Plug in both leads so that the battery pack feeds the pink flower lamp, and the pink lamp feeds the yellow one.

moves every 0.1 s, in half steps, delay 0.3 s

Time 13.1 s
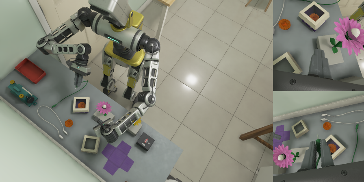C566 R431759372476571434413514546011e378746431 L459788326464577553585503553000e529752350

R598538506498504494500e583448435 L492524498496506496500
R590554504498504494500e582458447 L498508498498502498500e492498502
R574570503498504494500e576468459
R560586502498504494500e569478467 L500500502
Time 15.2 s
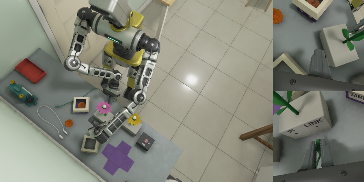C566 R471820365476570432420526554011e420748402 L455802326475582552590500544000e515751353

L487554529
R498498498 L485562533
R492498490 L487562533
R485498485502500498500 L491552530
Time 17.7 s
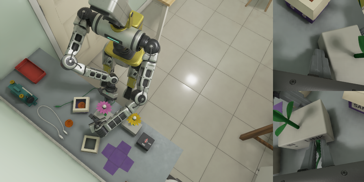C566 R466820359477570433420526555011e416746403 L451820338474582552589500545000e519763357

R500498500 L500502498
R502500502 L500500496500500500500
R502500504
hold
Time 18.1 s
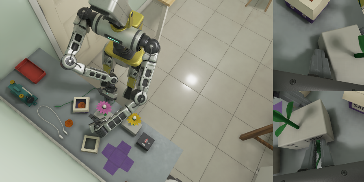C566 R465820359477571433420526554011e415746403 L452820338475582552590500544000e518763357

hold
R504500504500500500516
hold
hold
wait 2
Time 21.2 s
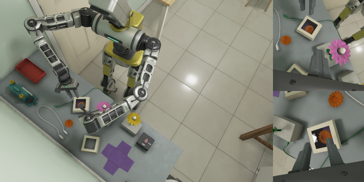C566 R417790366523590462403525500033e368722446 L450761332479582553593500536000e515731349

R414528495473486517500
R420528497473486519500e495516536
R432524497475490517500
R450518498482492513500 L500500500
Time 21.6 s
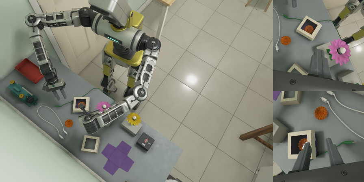C566 R397796365525582448403517481033e364728459 L449761332480582554594500535000e514731349

R470510499490496508500
R488504500
R498500500
R500500500
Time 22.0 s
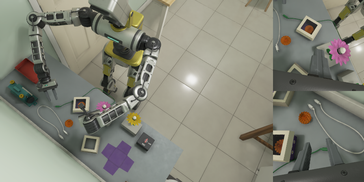C566 R382801364521574436404502471033e364732465 L449761332480582554594500535000e514731349

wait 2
B501500505
B507500519
R502500498 B514500537
R502502494500498500500 L502502496 B519501549
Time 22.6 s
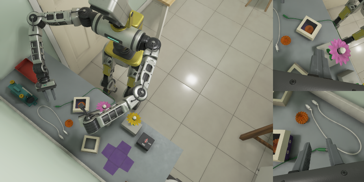C566 R380801364520574435404500471033e363732466 L450761332480582554594500535000e514731349

B520501551
L502500500 B517501541
R500498502 B509500523
R498498504
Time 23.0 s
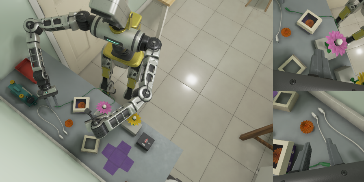C566 R387801349526573437408500462033e361733449 L459761324475582551590500544000e522731347

L496498504
hold
hold
hold
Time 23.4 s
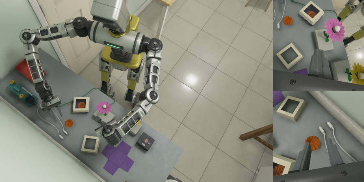C566 R395801337531574440411500454033e360733434 L468761318471582549586500551000e529731345

hold
hold
hold
R495514482 L498518502500502500500
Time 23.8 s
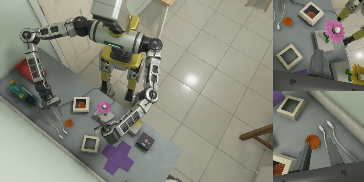C566 R394801338531573439411500454033e360733435 L468761318471582549586500551000e529731345

R489528464 L494540506
R484544443 L490568508500504500500
R479552433 L488584508500506500500
R484546441500502498500 L486594511500508500500
R486534459 L486596513500506500500
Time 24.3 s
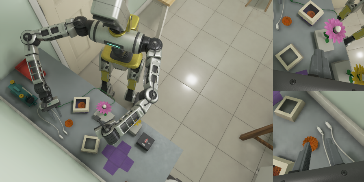C566 R393804334531573439411500454033e361735432 L467765319472582550587500550000e529733346

R493518478 L486594513500506500500
L488588510500506500500
L490568508
L494546506500502500500
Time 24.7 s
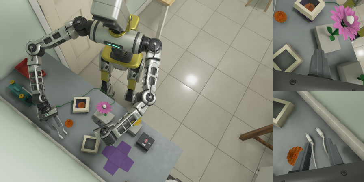C566 R390813322531573440411501455033e367743421 L464784321474582551589500546000e527742347

L496522502
L498508500
L500500500
hold
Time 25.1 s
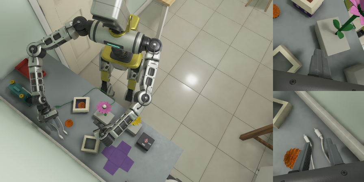C566 R390814321531573439411501455033e368744420 L462799323475582552590500543000e522748350

hold
R504512488
R511528476
R519544465500502502500
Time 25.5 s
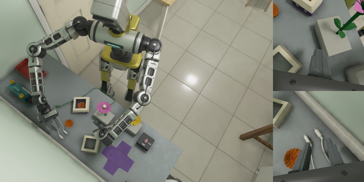C566 R390814321531573439411501455033e368744420 L462800323476582552590500543000e522748350

R520548459
R518544461
R515536471
R509522482
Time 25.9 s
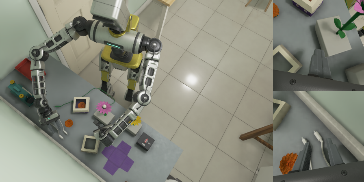C566 R391819316530573439411500455033e372748415 L462800323476582552590500543000e522748350

R506512490 L500500500
R502506496
R500502498
hold
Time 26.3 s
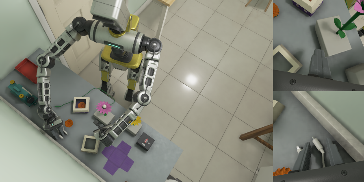C566 R395827310530573439410500456033e380755408 L462800323476582552590500543000e522748350

R500500500500500500467
hold
hold
hold
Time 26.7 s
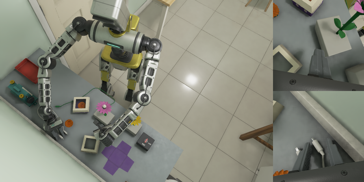C566 R395828309530573439410500456033e381755408 L462800323476582552590500543000e522748350

hold
hold
R492484512
R485466529
R482450539
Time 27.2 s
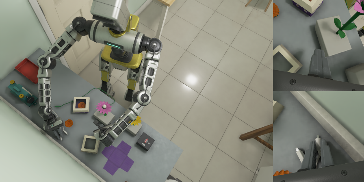C566 R395827309530573439410500456011e381755408 L462800323476582552590500543000e522748350

R486444545500502500500
R500434550500504500500
R516426553500508500500
R528420557500512500500e466408539
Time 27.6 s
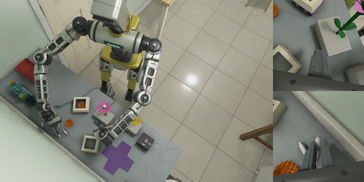C566 R392821314530573439410499456011e374750413 L462800323476582552590500543000e522748350

R536418559500514498500
R540416560500514498500
R538418559502514498500
R538416557500516500500
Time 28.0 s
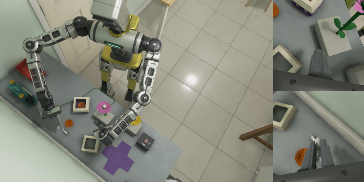C566 R395806326525573437408499461011e365733423 L462800323476582552590500543000e522748350

R538416555500516500500
R540414550500514500500
R544414546502514500500e499472518
R550412540502516500500e502466502
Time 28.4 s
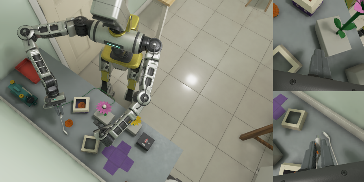C566 R403788339519573434404500472011e360725435 L462800323476582552590500543000e521748350

R553412532500516500500e507462486
R557412524500514500500
R561412516500514500500
R564414507500514500500
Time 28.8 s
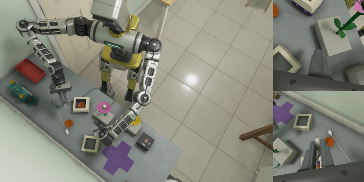C566 R412770349512573433402500483011e359719440 L462800323476582552590500543000e522748350

R568416501500516500500
R572420495502516500500e551426430
R576426491500516500500e565422431
R584442497500518500500e579426429
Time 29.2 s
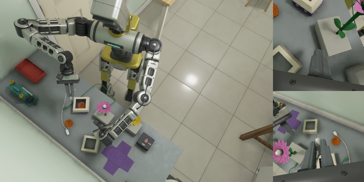C566 R425751353504573431400500493011e363709431 L462800323476582552590500543000e522748350

R592466504500522500500e591436426
R589506514500522500500e597454428
R581544523500522500500
R565572529500520500500
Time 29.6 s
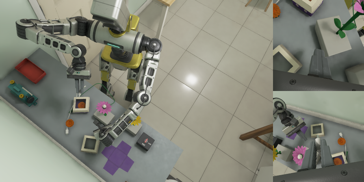C566 R441736352495573432400500506011e377694416 L462800323476582552590500543000e522748350

R551588532500516498500
R543594532500514498500
R539596532500514500500
R539596534500514500500e590536450
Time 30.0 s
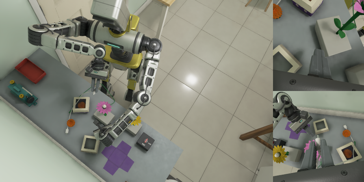C566 R459743356484573434403499522011e397687401 L462800323476582552590500543000e522748350

R539596534500516498500e590546454
R539596532500516498500e592556460
R539596530500514500500e593562468
R539598524500514500500
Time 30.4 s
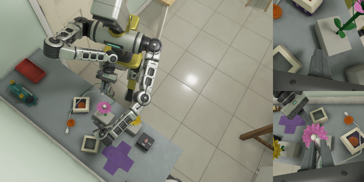C566 R467763363477573435405499532011e415694389 L462800323476582552590500543000e522748350

R541598514500514498500e573590481
R540598500502514498500e545616484
R540598488502514500500e528634493 Le500500500
R537596478500514500500e518634503
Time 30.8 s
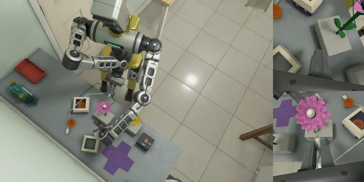C566 R476784369470572438410500543011e434707381 L462800323476582552590500543000e522748350

R533592471500514500500e517614513
R515578463500510500500e503588516
R494560460e486554511
R480542461e482530505
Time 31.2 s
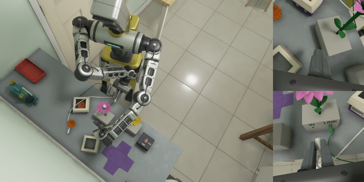C566 R484805367463573442415499553011e442734380 L462800323476582552590500543000e522748350

R477528467500500498500e480508499 L500500500500502500500
R485512481e488502498 L500500500
R494502492
hold
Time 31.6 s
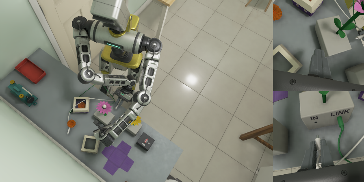C566 R485819360460573444418499557011e442747382 L462800323476582552590500543000e522748350

hold
L496520506500498500500
L494542512
L493562518
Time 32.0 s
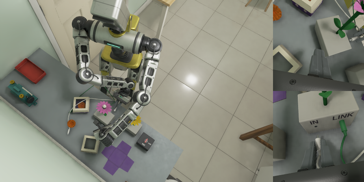C566 R483820357461573444418500557011e440747382 L462800323476582552591500542000e521748350

R500500498 L491570520500498500500
R494498490 L493570520
R487498480 L497558520
R485498479 L501538518
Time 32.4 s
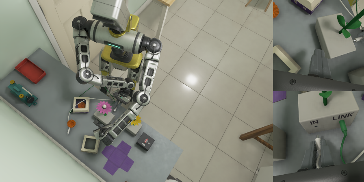C566 R483820357461573444418500557011e440747382 L461808325476582552590500543000e521752351

R489498484 L503518514
R494500490 L504506508
R494500492
R494500490
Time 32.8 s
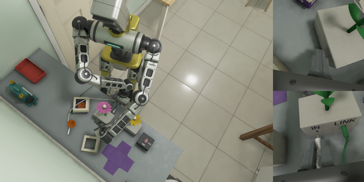C566 R481820354461573444418500557011e438746382 L460820330475582552590500544000e520757354

R494500490
hold
R494500492
hold
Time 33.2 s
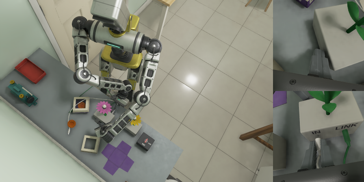C566 R480820352461573444418500557011e437746381 L461821331475582552590500544000e522758354

hold
hold
hold
hold
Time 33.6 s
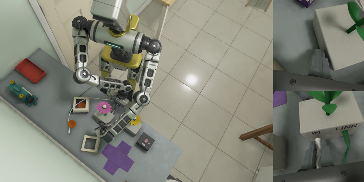C566 R479820352462574444418500557011e437746381 L461821331475582551590500544000e522758354

R492500488 L502500502
R489498484496502502500 L502502506
R489498482 L506504510504502498500
R487496478494502504500 L509506514
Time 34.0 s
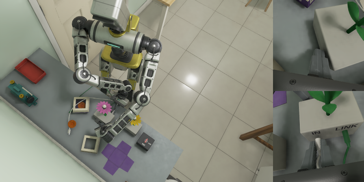C566 R479820352462574444418500557011e437746381 L461821331475582551590500544000e522758354

R485496477492502504500 L511508520506504496500
R485494479490502504500 L513508522
L515510521508506496500
hold
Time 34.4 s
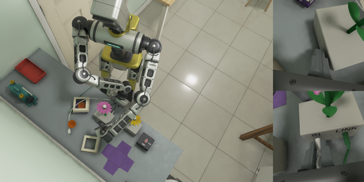C566 R479820351461573445418500557011e436746381 L461821331475582551590500544000e523759354

hold
hold
hold
hold
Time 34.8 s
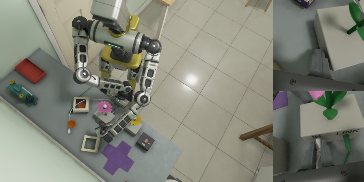C566 R479820350461573444418501557011e437746381 L461821331475581552590500544000e523759354

R487496486496500504500 L509506514502502498500
R494498492498500502500 L504504508500500500500
R498500496 L502502504
R500500500498500500500 L500500502
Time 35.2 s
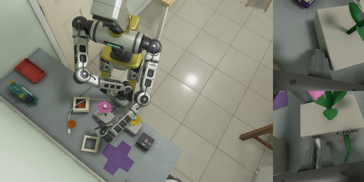C566 R479820350461573444418501557011e437746381 L461821331474581552590500544000e523759354

R502500502
R504500504
L500500500
R504500504500500500500
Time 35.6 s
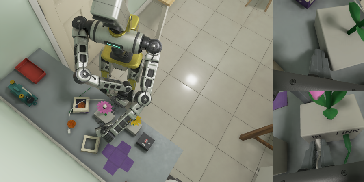C566 R479820350461573443418501557011e437746381 L461821331474582552589501545000e524759354

hold
hold
R504500504502500500516
hold
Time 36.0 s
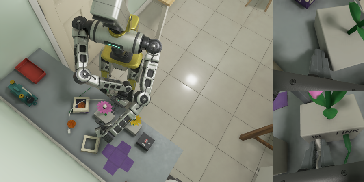C566 R479820350461572443418501558011e437746381 L461821331474581552590500544000e523759354

hold
hold
R504492506 L498494496
R513478518 L498484490
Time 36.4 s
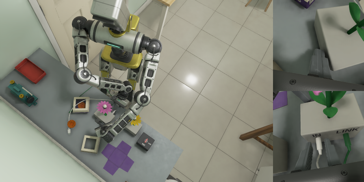C566 R480820351460573444418500558027e437746381 L461821331474581552590500544000e523759354

R517466531 L497462482
R520458543500498500500 L503436476
R510452554502494500503 L507414474
R493452564504490500500 L509404474
R462452556506488500500 L505398482
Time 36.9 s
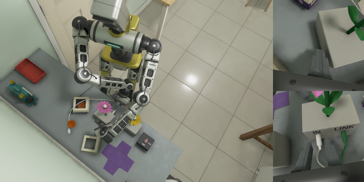C566 R482816354461573444418500558027e438745381 L461817329474581552590500544000e522756353

R435452529506486500500 L502396490
R416452507506488500500 L500398496
R412452502506488500500e394440506 L500398498
R412450502506488500500 L500398500
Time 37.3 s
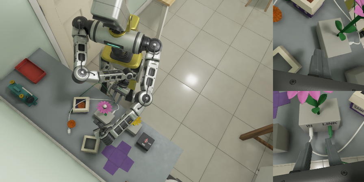C566 R480805367465574443414499552030e434740380 L462797324474582552590500544000e524748349

R412450502506488500500 L500400502
R412452500506488500500 L500414502
R414452499506488500500e388440559 L500436500
R414450501506488500500e393440574 L500462500e496472500
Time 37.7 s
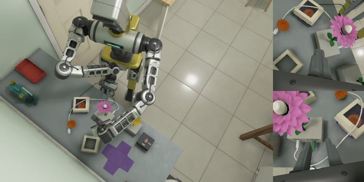C566 R462795368471577443410498543030e412728381 L462775323474582552590500544000e526738347

R412450502506488500500e392448594 Le498484502
R412454498506488500500e396460608
R411458488508486500500e407472620
R415462475506486500500e425482617
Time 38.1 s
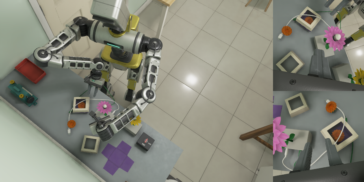C566 R443784368477580444406497534030e388715394 L462761324474581552590500544000e525730346

R418470463506488500500
R432478459506490500500
R451486466504492500500
R471492479
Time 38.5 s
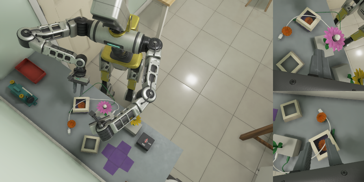C566 R425775366483582446403496524030e369709419 L462760324474581552590500544000e525730346

R488496492500498500500
R496498498
hold
hold
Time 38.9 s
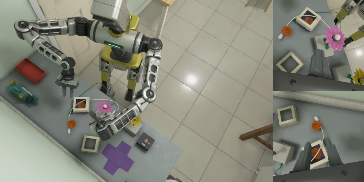C566 R414771359487584447402496519030e364710429 L462761324474581552590500544000e525730346

B497500502
B488500509
B475500519
B463499529
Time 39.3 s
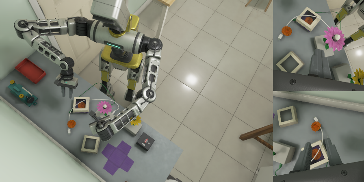C566 R413771359487584447402496518030e363710430 L462761324474581552590500544000e525730346

R504498504 L504496504 B452498537
B444498544
B438497548
B436497550
